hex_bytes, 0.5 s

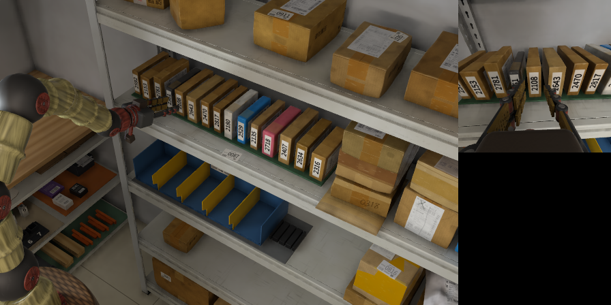R -198 1023 1377, 56 34 76, 81 0 -59, 40. Base. Camera 1483, 0 67 75, 100 0 0

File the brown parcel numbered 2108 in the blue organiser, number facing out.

80F7F29CB80381180DB26800800800
